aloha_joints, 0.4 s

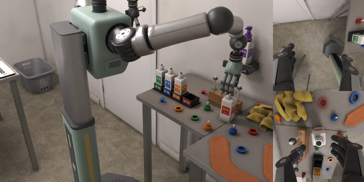R joints 117 43 -130 91 -68 19 -66, 574 -331 1036, 0 0 -100, -93 -36 0, 71, tips 0 -45 145, 23 43 146, 0 43 147, -23 43 147. L joints -16 128 14 114 -68 31 -140, 442 427 1157, 0 0 -100, 0 -100 0, 126, tips 0 76 145, 23 -74 147, 0 -74 147, -23 -74 147. Torso joints 813. Base. Camera -411 -1212 1720, 41 78 -48, 88 -48 -3
[-0.284, 2.240, 0.251, 1.983, -1.192, 0.536, -2.440, 1.00, 0.000, 0.076, 0.145, 0.023, -0.074, 0.147, 0.000, -0.074, 0.147, -0.023, -0.074, 0.147, 2.036, 0.744, -2.272, 1.585, -1.189, 0.329, -1.157, 0.56, 0.000, -0.045, 0.145, 0.023, 0.043, 0.146, 0.000, 0.043, 0.147, -0.023, 0.043, 0.147, 0.813, 0.000, 0.000, 0.000]

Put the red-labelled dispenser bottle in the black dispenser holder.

[-0.285, 2.240, 0.251, 1.982, -1.192, 0.537, -2.441, 1.00, 0.000, 0.076, 0.145, 0.023, -0.074, 0.147, 0.000, -0.074, 0.147, -0.023, -0.074, 0.147, 2.022, 0.745, -2.272, 1.589, -1.178, 0.315, -1.149, 0.57, 0.000, -0.045, 0.145, 0.023, 0.044, 0.146, 0.000, 0.044, 0.147, -0.023, 0.044, 0.147, 0.813, 0.000, 0.000, 0.000]
